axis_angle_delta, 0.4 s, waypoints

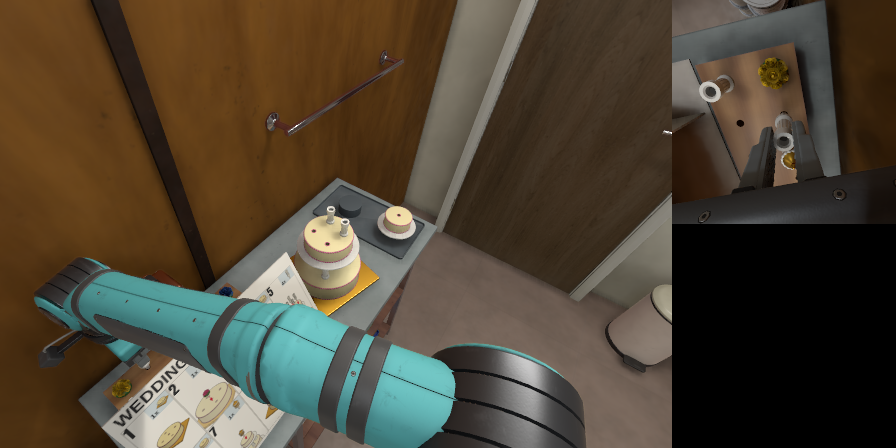R 810 141 87, 0 0 -100, 100 0 0, 18. Camera 372 173 763, 35 -59 -72, -83 -56 6

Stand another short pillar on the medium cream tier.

position: -1.1 -4.3 6.7; rotation: 0.34 -0.93 0.11 0.1; gripper: 1.3
